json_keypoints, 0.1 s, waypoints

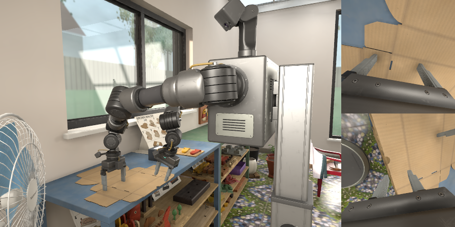R 440 -13 43, 35 0 -94, 94 0 35, 50. L 621 119 15, 0 0 -100, 1 -100 0, 109. Base. Camera -152 871 447, 52 -85 -10, -86 -52 -1
{"right": {"points": [398.7, -12.8, 155.3, 407.1, -13.0, 30.5, 473.2, -12.9, 54.8]}, "left": {"points": [620.4, 119.2, 134.7, 620.9, 54.6, 14.7, 620.2, 183.9, 14.7]}, "base": [0.0, 0.0, 0.000]}

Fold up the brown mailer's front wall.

{"right": {"points": [402.6, -11.2, 154.6, 409.8, -11.4, 29.7, 476.2, -11.4, 53.4]}, "left": {"points": [619.6, 120.2, 122.7, 621.2, 55.0, 2.8, 620.7, 185.0, 2.7]}, "base": [0.1, 0.0, 0.001]}
